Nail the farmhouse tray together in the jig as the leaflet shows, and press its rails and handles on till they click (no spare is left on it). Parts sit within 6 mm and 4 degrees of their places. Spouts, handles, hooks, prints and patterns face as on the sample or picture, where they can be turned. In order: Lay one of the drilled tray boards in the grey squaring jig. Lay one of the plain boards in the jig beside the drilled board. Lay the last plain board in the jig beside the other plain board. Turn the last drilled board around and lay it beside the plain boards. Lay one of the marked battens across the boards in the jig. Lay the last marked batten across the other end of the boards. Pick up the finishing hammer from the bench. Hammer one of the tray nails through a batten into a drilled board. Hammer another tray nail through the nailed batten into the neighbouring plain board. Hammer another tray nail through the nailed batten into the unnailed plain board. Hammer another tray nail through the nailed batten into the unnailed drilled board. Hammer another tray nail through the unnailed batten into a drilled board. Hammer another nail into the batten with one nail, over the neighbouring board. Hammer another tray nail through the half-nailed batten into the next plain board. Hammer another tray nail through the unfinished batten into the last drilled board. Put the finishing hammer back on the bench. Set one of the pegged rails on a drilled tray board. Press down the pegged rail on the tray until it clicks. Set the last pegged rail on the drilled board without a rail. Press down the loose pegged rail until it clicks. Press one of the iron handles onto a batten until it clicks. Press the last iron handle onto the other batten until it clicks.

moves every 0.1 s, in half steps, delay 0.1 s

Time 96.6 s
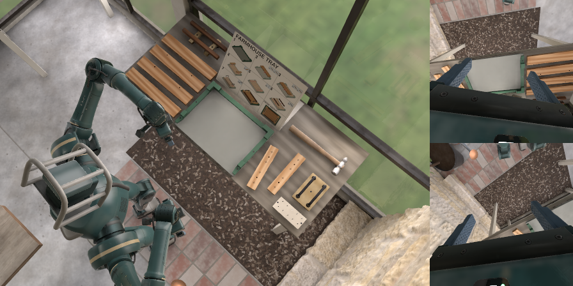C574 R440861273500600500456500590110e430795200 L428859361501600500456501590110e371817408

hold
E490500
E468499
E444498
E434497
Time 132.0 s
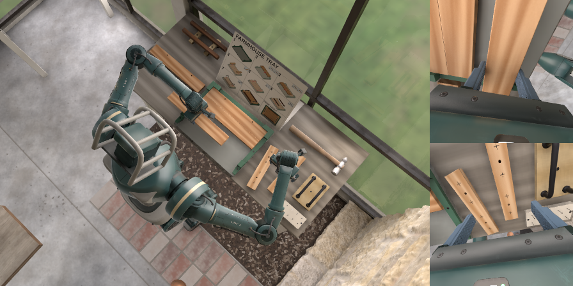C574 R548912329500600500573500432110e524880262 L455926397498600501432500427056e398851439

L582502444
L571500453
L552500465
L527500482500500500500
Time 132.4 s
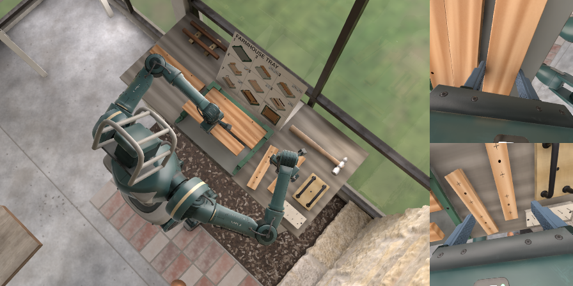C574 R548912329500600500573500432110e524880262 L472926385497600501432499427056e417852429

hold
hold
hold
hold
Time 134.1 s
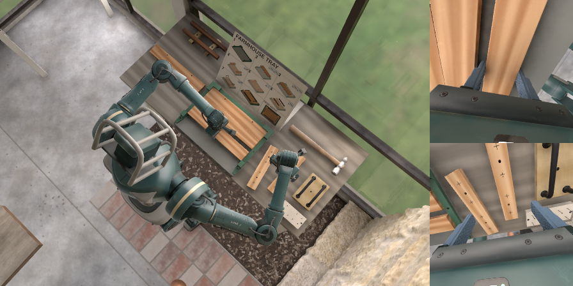C574 R548912329500600500573500432110e524880262 L476937383500600501431500427056e421858426

hold
hold
L500500500500500500510
L500500500500500500508
hold
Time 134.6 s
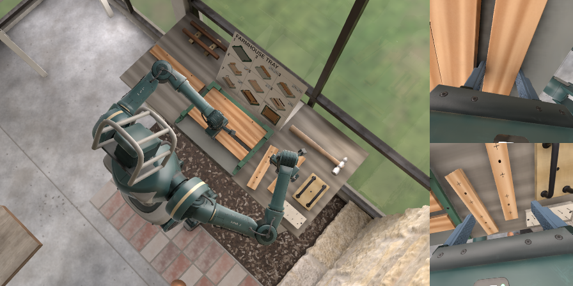C574 R548912329500600500573500432110e524880262 L476938383501600500431501427057e421859427

hold
L500500500501500499500
L500494500507500493500
L500488500513500488500
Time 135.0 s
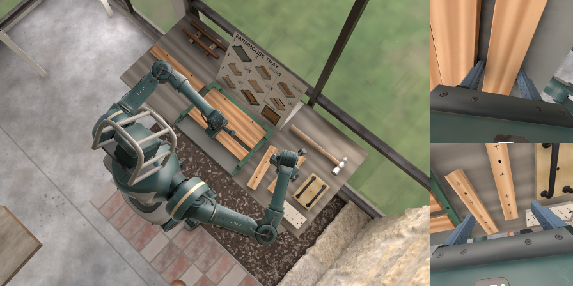C574 R548912329500600500573500432110e524880262 L476938383501600501431501427064e421859427

L500486500517498484500
L501486501517500484500
L508490509510500490500
L515496516504500496500
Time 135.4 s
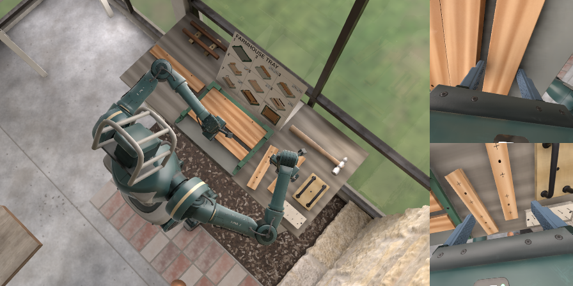C574 R548912329500600500573500432110e524880262 L476935383512599512433517428064e421855426

L519500520
L519500520
L511500512
L504500504
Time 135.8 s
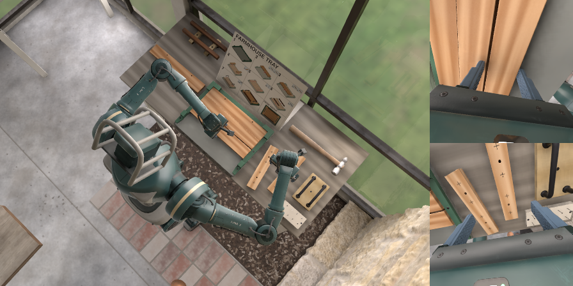C574 R548912329500600500573500432110e524880262 L479934386514598514433520429064e421855426

hold
hold
L495472513499490499500
L487446524497478500500
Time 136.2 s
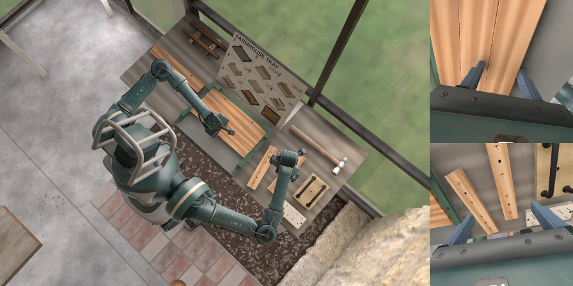C574 R548912329500600500573500432110e524880262 L480934387513598514433519428065e421855426

L473452547496456498500
L460476565493438498500
L454490568492430500500
L453492567492428500500e440490532
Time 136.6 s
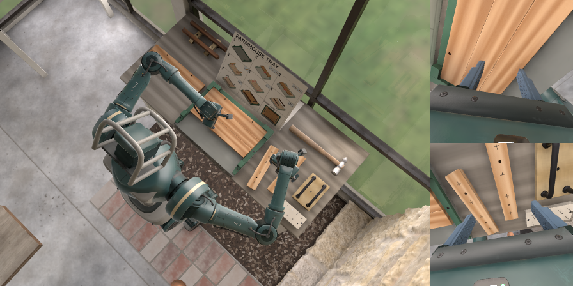C574 R548912329500600500573500432110e525880262 L473926398509599513464515408064e412851432

L454492565492428500500
L453492567490430501500
L453492567490430501500
L456492567492430500500
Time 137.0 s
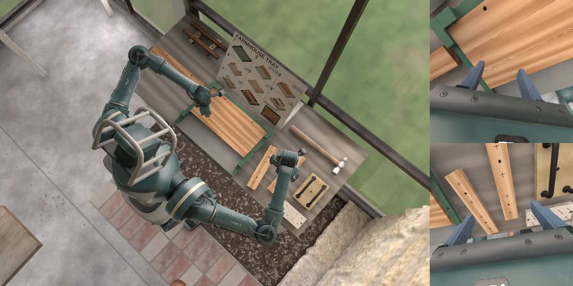C574 R548912329500600500573500432110e524880262 L462924412503600508517508402064e398850439

L457494565494430500500
L456496567494430500500
L454498565494428500500
L456500567496428498500
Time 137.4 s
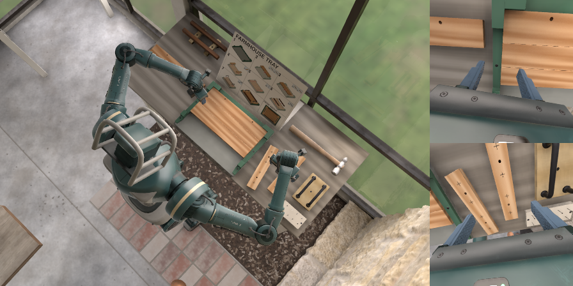C574 R548912329500600500573500432110e524880262 L452923427501600504565502424064e384851443

L456500567496430498500
L454500568497430500500e449498501
L456502567497430500500e453498500
L457504568499428499500e455502499
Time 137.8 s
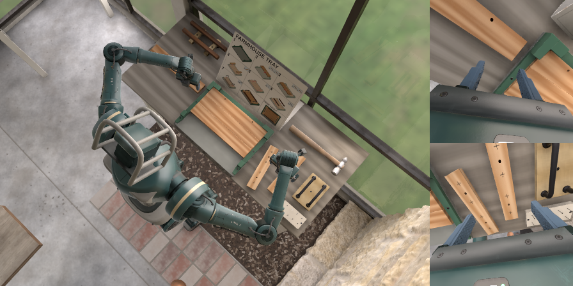C574 R548912329500600500573500432110e524880262 L442923442500600501595500469064e371851444

L456506569500428500500
L457506568500430500500
L456504567500430500500
L454506568501428501500
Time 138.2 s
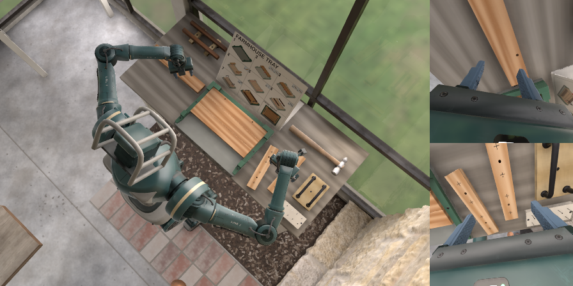C574 R548912329500600500573500432110e524880262 L432924456501600500597499523064e362852444

L456510569501428501500
L459516564500434500500
L470534544500454500500
L485548522500474500500
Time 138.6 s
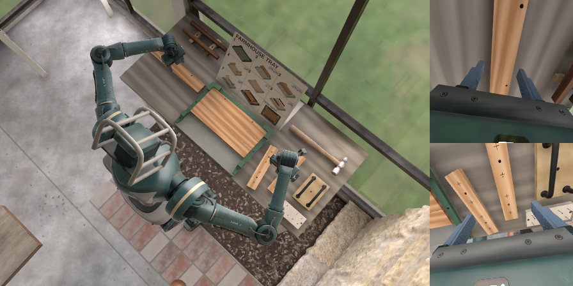C574 R548912329500600500573500432110e524880262 L423927470500600500573499568064e356854443

L495534510
L500512503
hold
hold
hold
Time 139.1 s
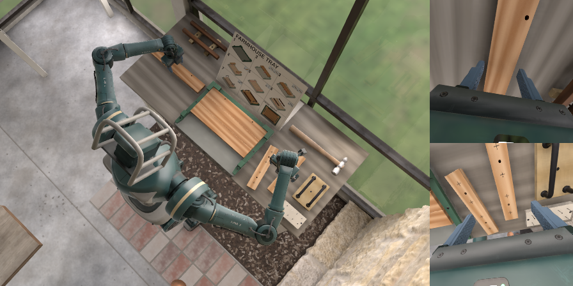C574 R548912329500600500573500432110e524880262 L421933472500600500568500573064e356857443

L500516500
L501532499e513504502
L501538499
L501530501
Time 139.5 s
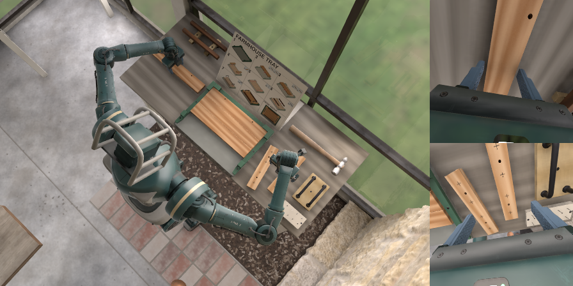C574 R548912329500600500573500432110e524880262 L422938472500600500569500573064e357858443

L499518501
L500506500
hold
L500500500500498500460
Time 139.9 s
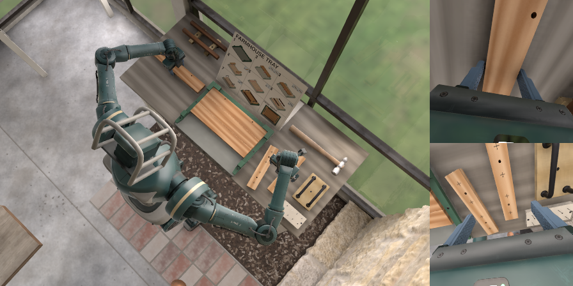C574 R548912329500600500573500432110e524880262 L422941472500600500569500573064e359859443

L500500500500498500460
L500500500500500500460
L500500500500500500490
L500500500500500500490
L500500500500500500490
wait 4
L500466500
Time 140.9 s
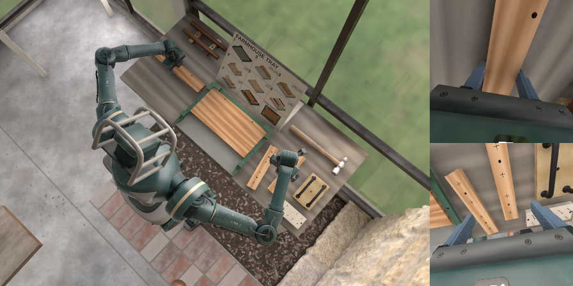C574 R548912329500600500573500432110e524880262 L422941472500600500568500573056e359859443

L501432499500502500500
L503412489500510500500
L502414476500522500500
L507444458500540500500
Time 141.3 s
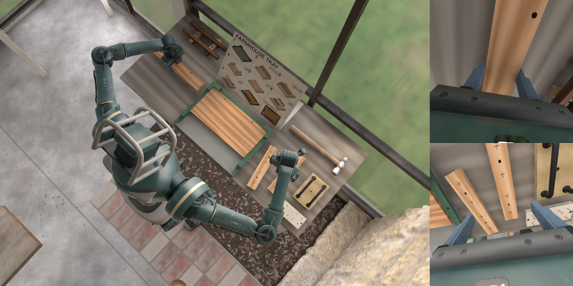C574 R548912329500600500573500432110e524880262 L422929471500600500570499571056e356855443

L510480441501554501500
L513496432501562501500
L513498430500564500500e496492498
L512498431497562500500
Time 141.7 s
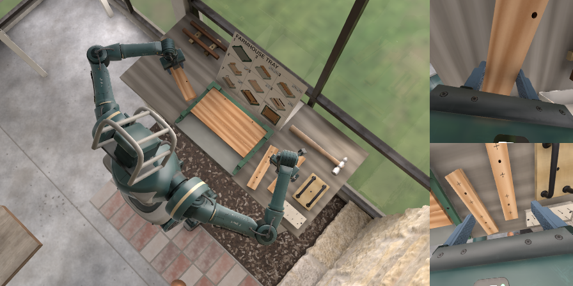C574 R548912329500600500573500432110e524880262 L424922460500600501592499540056e353853442

L513498432499562501500
L513498432500562500500
L515498431500562500500
L518498431499562501500
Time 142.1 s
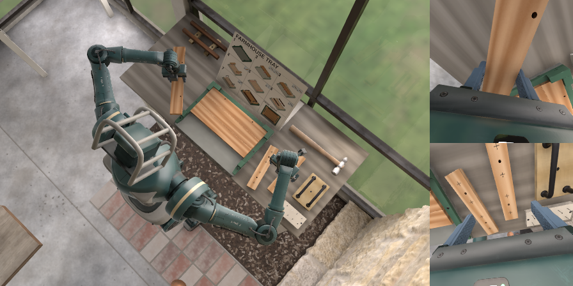C574 R548912329500600500573500432110e524880262 L427921445500600501600500493056e354852442

L520500431499564501500e530492505
L525500430500564500500e535490505
L528500430500562500500e544494506
L530502430499562501500e554492504
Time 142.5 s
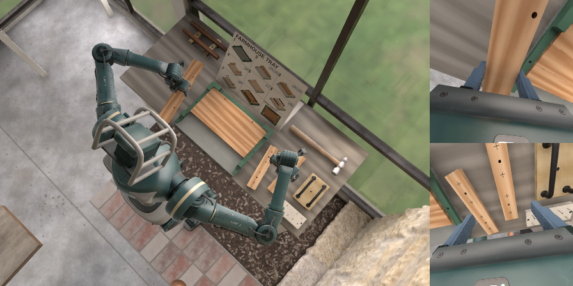C574 R548912329500600500573500432110e524880262 L431921431500600501588500452056e361850443

L530504430499562501500
L533504430499562501500
L536504430499562501500
L540504429500562500500
